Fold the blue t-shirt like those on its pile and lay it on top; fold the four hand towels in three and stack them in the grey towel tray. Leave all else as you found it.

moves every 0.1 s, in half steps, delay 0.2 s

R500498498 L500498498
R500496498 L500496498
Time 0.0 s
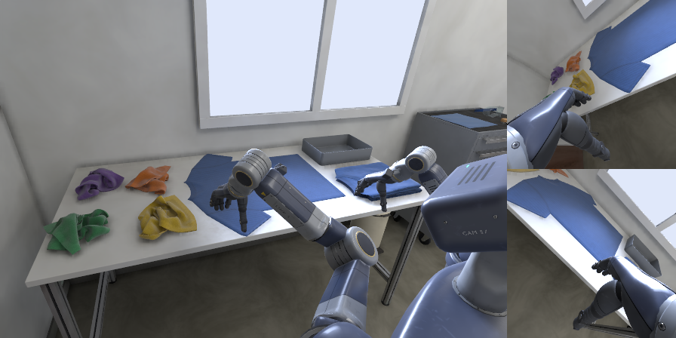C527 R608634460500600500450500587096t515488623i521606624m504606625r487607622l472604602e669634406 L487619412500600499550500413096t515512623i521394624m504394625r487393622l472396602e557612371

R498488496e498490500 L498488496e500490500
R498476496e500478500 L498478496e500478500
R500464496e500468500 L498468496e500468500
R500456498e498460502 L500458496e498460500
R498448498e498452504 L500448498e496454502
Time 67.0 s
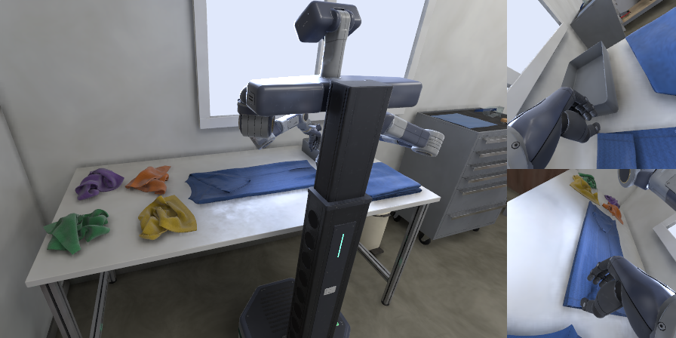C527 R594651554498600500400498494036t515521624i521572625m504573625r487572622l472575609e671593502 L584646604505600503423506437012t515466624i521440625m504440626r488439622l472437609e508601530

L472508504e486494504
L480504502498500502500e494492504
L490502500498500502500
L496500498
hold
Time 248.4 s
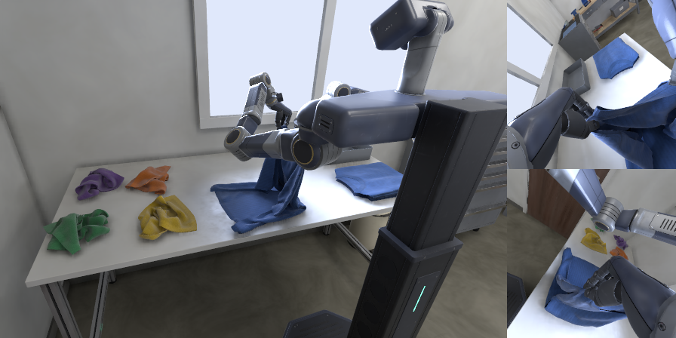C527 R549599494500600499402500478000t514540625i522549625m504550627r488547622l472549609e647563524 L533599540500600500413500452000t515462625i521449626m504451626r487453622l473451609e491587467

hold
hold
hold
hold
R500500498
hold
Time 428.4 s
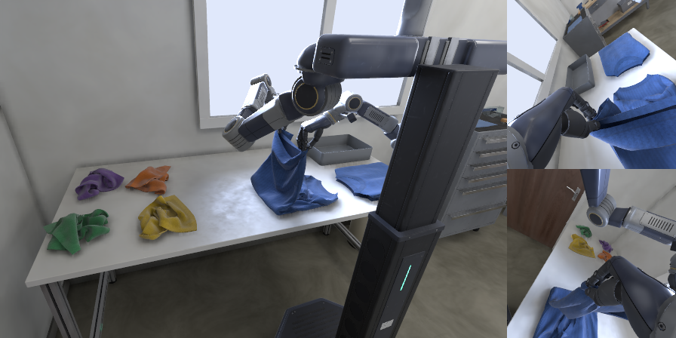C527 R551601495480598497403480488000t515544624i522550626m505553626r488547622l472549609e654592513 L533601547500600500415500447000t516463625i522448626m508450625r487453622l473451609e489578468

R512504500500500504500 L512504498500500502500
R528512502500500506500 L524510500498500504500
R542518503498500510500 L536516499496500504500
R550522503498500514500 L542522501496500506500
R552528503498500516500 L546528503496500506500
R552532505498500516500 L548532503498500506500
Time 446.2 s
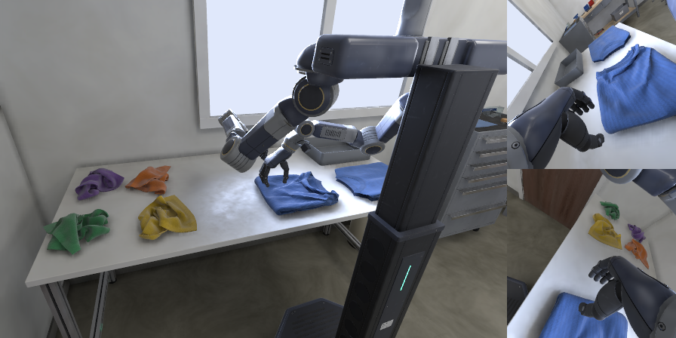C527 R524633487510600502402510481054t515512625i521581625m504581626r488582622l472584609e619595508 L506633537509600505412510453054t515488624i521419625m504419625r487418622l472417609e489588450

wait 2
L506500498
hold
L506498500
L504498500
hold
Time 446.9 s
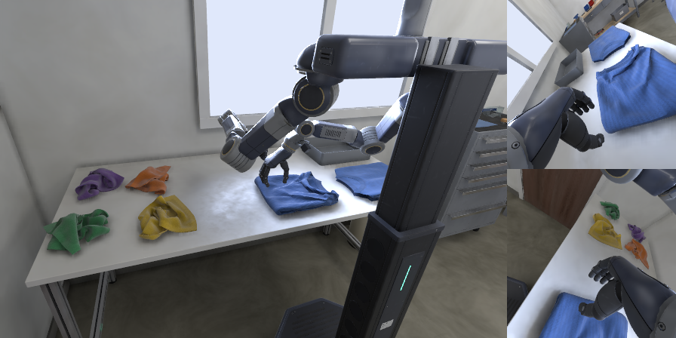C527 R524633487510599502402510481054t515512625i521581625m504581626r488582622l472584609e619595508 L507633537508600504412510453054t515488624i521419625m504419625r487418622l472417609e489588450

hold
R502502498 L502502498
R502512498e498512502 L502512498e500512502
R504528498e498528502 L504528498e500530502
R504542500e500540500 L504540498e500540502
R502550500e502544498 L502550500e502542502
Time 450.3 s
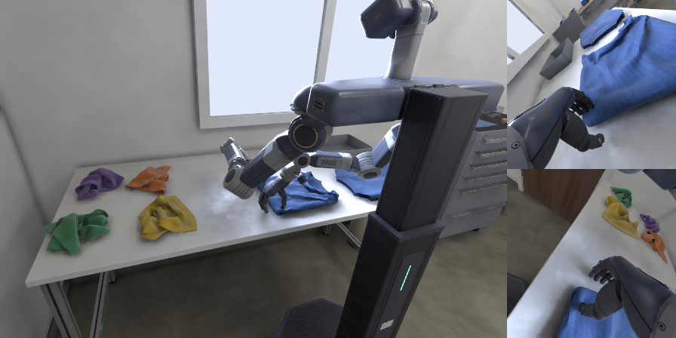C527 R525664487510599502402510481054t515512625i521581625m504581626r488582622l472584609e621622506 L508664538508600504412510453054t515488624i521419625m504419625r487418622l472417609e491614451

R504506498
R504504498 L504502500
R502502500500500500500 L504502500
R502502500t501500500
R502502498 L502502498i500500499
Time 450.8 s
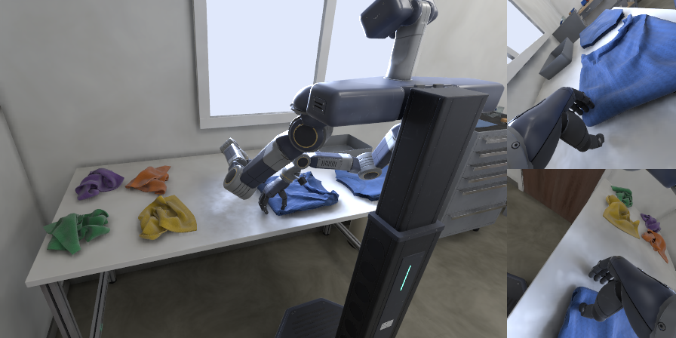C527 R525665487510599502402510481054t515512624i521581625m504581626r488582622l472584609e621622505 L508665538508600505412510453054t515488624i521419626m504419625r487418622l472417609e491614452

R502504498t501500501
R504504498 L502502498500498500500
R504504500 L502502500
Rt500501500 L502502500500500500500
R502502500
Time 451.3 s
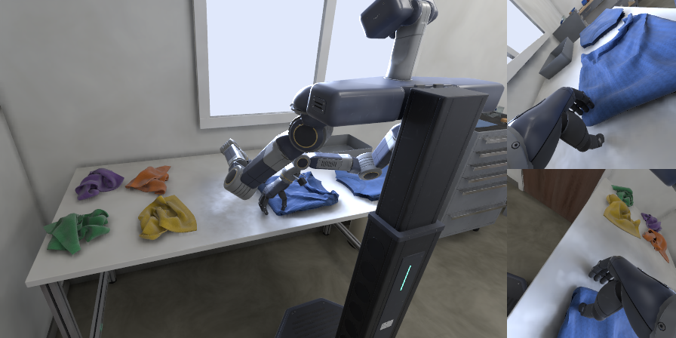C527 R525666487510599502402510481054t515512624i521581625m504581626r488582622l472584609e621622505 L508665538509600505413510453054t515488624i521419625m504419625r487418622l472417609e492615451

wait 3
R502504500 L502502498
L502504498i500500501
L502504500
L502504500
R504506500t500501500 Li500501500
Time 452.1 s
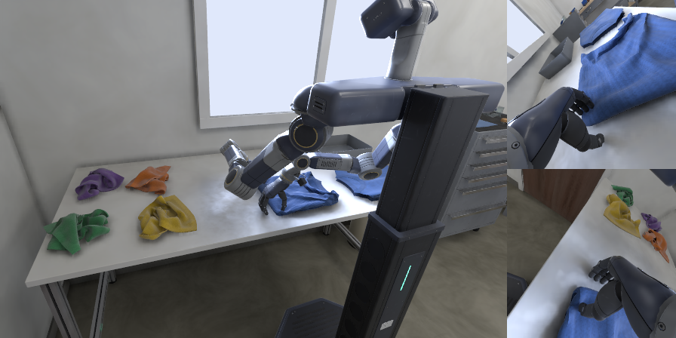C527 R525666487510599502402510481054t515512624i521581625m504581625r488582622l472584609e621622505 L508666538509599505412510453055t515488624i521418626m504419625r487418622l472417609e492615452

Ri501500500
L504504500
hold
Rt500502500
hold
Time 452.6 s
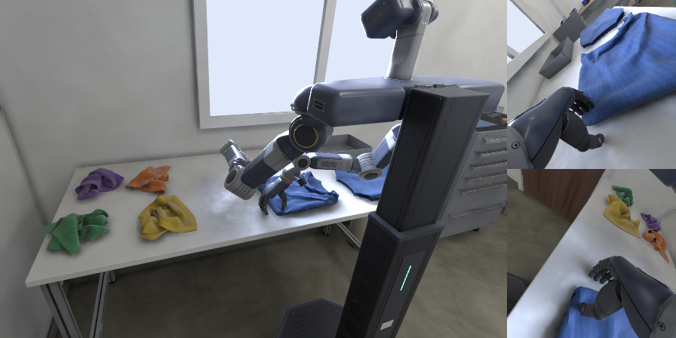C527 R525666487510600502402510481054t515512624i521581625m504581625r488582622l472584609e621623505 L509666538509599505412510453054t515488624i521419626m504419625r487418622l472417609e492615452

hold
Rt500506500i500495500m500495500r500495500l500496500 Lt500495500i500505500m500505500r500505500l500505500
R506506500t500505500 L504502500
R508506500t500505500i500495500m500495500r500495500l500496500 L506504502t500495500i500505500m500505500r500505500l500505500
R508504500t500505500i500495500m500495500r500495500l500496500 L506504502t500496500i500505500m500505500r500505500l500505500
R508504502i500495500m500495500r500495500l500496500 L506502500t500496500i500506500m500505500r500505500l500505500
R508504502t500504500i500495500m500495500r500495500l500496500 L506504500t500496500i500506500m500505500r500505500l500505500
R508504500t500504500i500495500m500495500r500495500l500496500 L506504502t500496500i500506500m500505500r500505500l500505500
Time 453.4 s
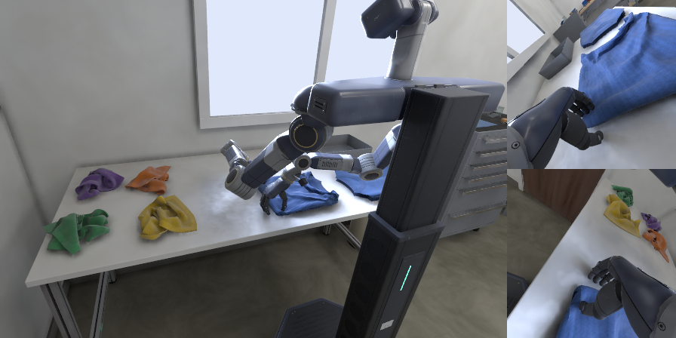C527 R526666487510599502402510481043t515516624i521574625m504574625r488574622l472578609e622623505 L509666539509599505412511453042t515482624i521424626m504425625r487426622l472424609e492615452

R508504500t500504500i500495500m500495500r500495500l500496500 L506504502t500496500i500506500m500505500r500505500l500505500
R508504500t500504500i500495500m500495500r500495500l500495500 L506504500t500496500i500506500m500505500r500505500l500505500
R508506500t500504500i500495500m500495500r500495500l500495500 L504504500t500496500i500507500m500505500r500505500l500505500
R508506500t500504500i500495500m500495500r500495500l500495500 L504506500t500496500i500507500m500505500r500506500l500505500
R508504502t500504500i500495500m500495500r500495500l500495500 L504506502t500495500i500507500m500506500r500506500l501506500
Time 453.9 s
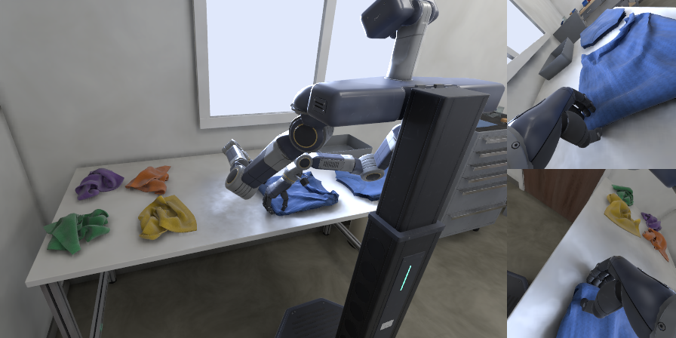C527 R528666487510599502402510481030t515522624i521566625m504566625r488566622l472571609e624624504 L511666539509599505412511453030t515476624i521431626m504432626r487434622l472432609e493615453

R508504502t500504500i500495500m500495500r500495500l500494500 L506506502t500495500i500508499m500506500r500506500l501506500
R508506500t500504501i500495500m500494500r500495500l500494500 Lt500495500i500508499m500506500r500506500l500506500
R508506500t500504501i500494500m500494500r500494500l500494500 L504506500t500494499i500502499m500506499r500506500l500505500
R508508500t500505500i500494499m500494499r500494500l501494500 L504506500t500493499m500506499r500506500l500505500
R508508502t500507499i499493499m500493499r500494500l501494500 L506508500m500506499r500506500l500506500
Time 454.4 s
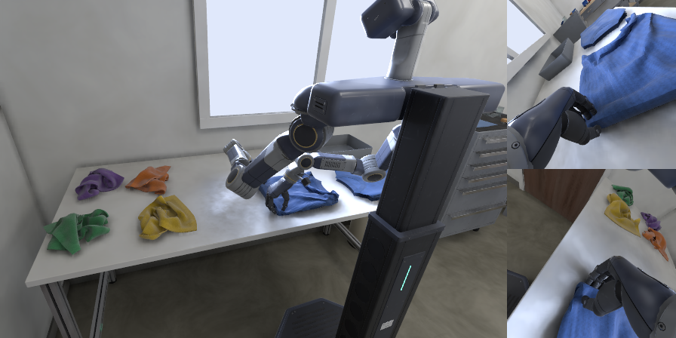C527 R529666487510599502402510481018t515526625i522560626m504559626r488559622l472562610e625624504 L512666540510599505412511453018t515471625i521438626m504440626r487443622l472442609e493615453

R510508502t500505499i499493499m500493499r500494499l500494500 L506506502t500498500m500506500r500506499l500506500
Rt501503500r500494499l500494500 L506506502t501489497i500505499m500504498r500498499l500498500
R506506500i500493499m500493499r500494500l500494500 Lt503472490i499513496m501508496r500497500l500497500
Ri500493499 Lt505458479i499520492m501511494
Rt501506499m500497499 Lt505461478i499520491m501512494
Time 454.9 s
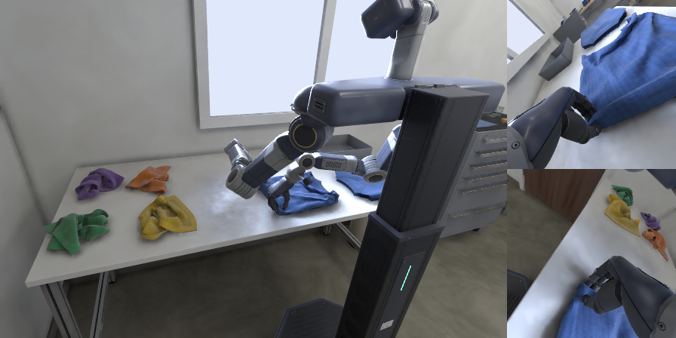C527 R530666488510599502402510481011t514527625i521554626m504553626r487551622l472552610e626625503 L513666541509599505412510453011t515468624i521440625m504444625r487448621l472446609e493615454

Rt503524494i499489496m501494497 Li498520491r500501500
Rt505539485i498482492m501489494 Lt504464479i497520491l500501500
Rt507549475i497477487m501486492r500499499 L502508498t504464479i499521491m500513494r500502500
Ri497476487m502485492 Lt505464479
Ll501501500
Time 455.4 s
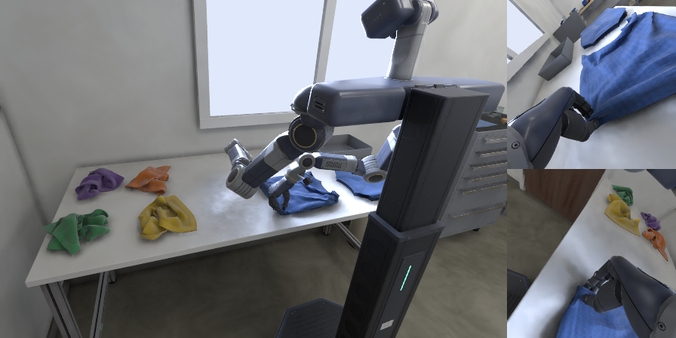C527 R530666488510599502402510481004t513531625i521549625m503550626r487548623l472549610e626625503 L513666541509599505412510453001t516460622i517442624m504445625r487448622l472445610e493615454

Rt508546475i497474486m501484491 Li504521491m502513494
Li504522491
Ll500501500
Lt505463478r500501500
R504500500m501483491 L502500498i503522490m502513494
R504490500500502500500 L502490498500498500500
R506478500500504502500 L504478500500496500500
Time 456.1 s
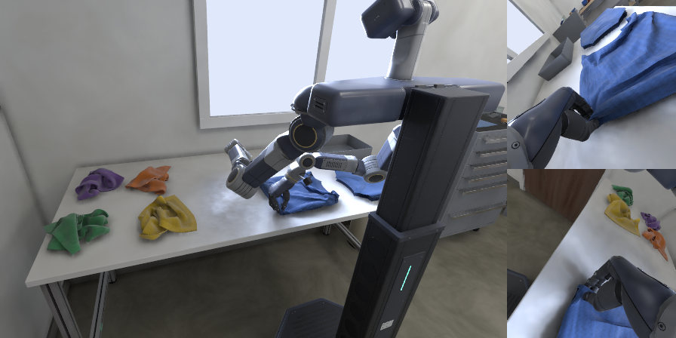C527 R531666488510599502402510481003t514533625i521551626m504551627r487549622l472549610e626625504 L513666541509599505412510453001t516460623i518443625m503445625r487449622l473447610e493615454

R510464500498504502500t507546475 L508462500500496502500m502514494l500501500
R514456500498504504500 L512452500500496502500r500501500
R516452504500504504500 L514450502500496502500m500514493
R520450504500502504500 L518450504498496502500t503462478i499523490
R524450508498502506500 L524450506498498502500
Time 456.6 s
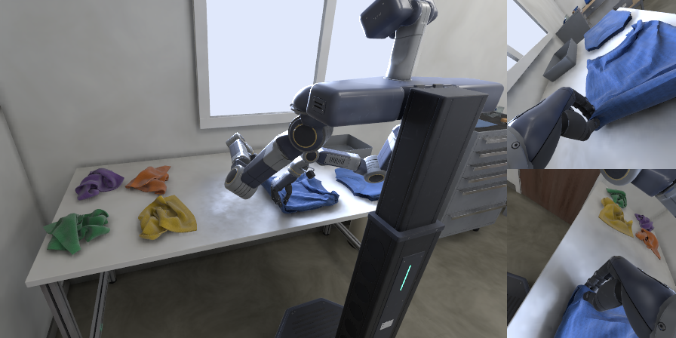C527 R533656488508600501402508484002t514533625i521550626m504551627r487549622l472549610e628625504 L515656541508600505414509450001t518460623i521443625m505445626r487450622l472448610e492614453

R528454510498500506500 L530452510498500502500i499524489m503514493r500501499l500501500
R532456509500500506500 L534454511498500504500t504462477i501525488m504514493r500502500e488480522
R536458509500500506500 L536458511498500504500
R538460509498500504500 L538460509498500502500l500501500
R540462511498500506500e528502496 L540462511498500502500
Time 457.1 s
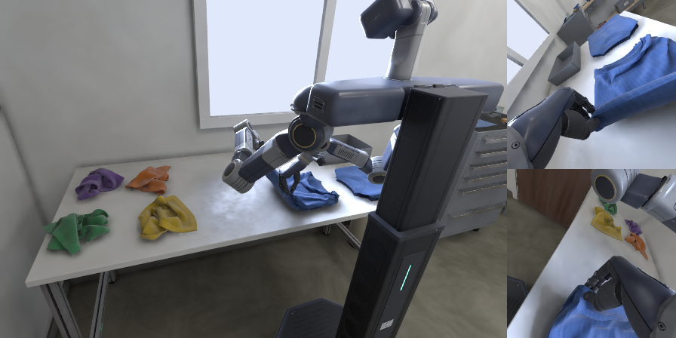C527 R540643491502600500401502485002t514533625i521550626m504551628r487549623l472549610e634626503 L522644544505600503414506449000t518459623i521442626m502446626r487451622l472449610e489610457

R540466511500500508500 L540466513498500504500i499526488
R542468511500500506500 L542468513498500504500
R546470513498500506500 L546468513
R548474515498500508500 L546470513500500504500m503515493
R548478515500500508500 L548476515498500504500
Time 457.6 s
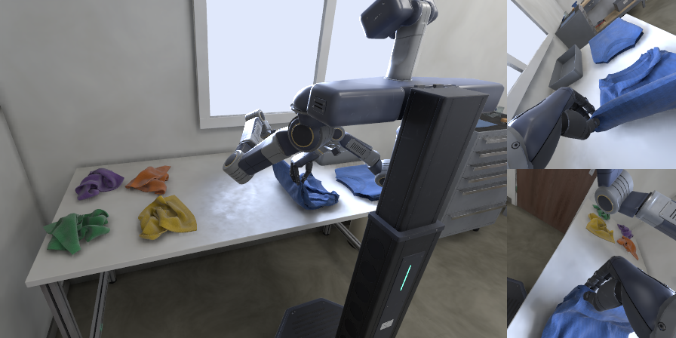C527 R551634495495600499401495485002t514534625i521550626m504551628r487549623l472549610e642628499 L533634548502600501414503449000t518459623i521442626m502446626r487452622l472450610e490606466

R548480515500500508500 L548482515498500504500
R550486515498500506500 L548486515498500504500t503461476e513478536
R548490513498500504500 L548488515498500504500m502515492
R546490513500500504500 L546490513498500504500
R540494511500500504500 L540492511498500504500
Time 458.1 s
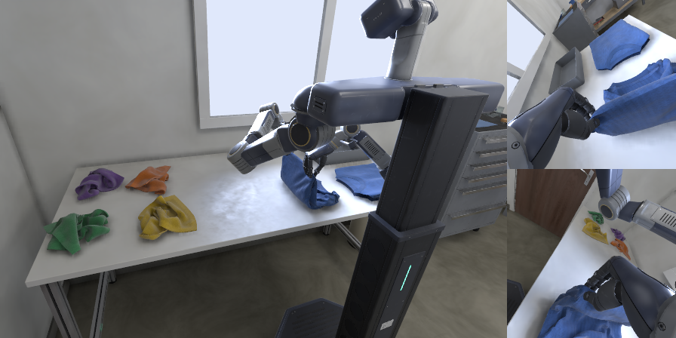C527 R564629500488599498402488485002t514534625i521550626m504551628r487549623l472549610e649632485 L546629552498600499414498449000t519459623i521442626m505447626r487452622l472450610e494601475

R532498507 L530496510498500504500
R520500506500500502500e504502488 L520498506
R508498502e506500502
Re504498506
R500500498500500498500
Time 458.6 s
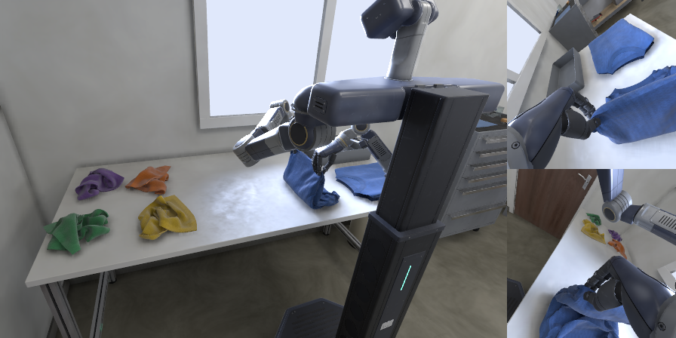C527 R571628502485599498402485485002t514534625i521551626m504552628r487549623l472549610e649634478 L553629555495600497414495449000t521459623i521442626m509446627r487452622l472450610e497598481

hold
R502500498
hold
hold
L498498498
hold
